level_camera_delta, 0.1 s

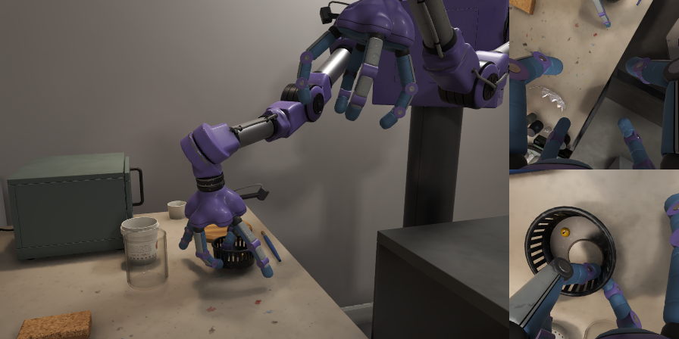R -75 407 913, 11 98 15, -58 18 -79, 0, tips 0 0 172, 123 0 174, 0 16 175, -128 0 172. L 156 50 728, -29 96 0, 7 2 100, 122, tips 0 71 179, 70 0 179, 0 -70 179, -70 0 179. Camera 440, 0 21 98, 100 1 0

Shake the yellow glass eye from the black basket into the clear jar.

R486468486495495510500t500516488i494500502m500469478r499500498 L500500500500500500501t500500499i500500500m500500500r500500500
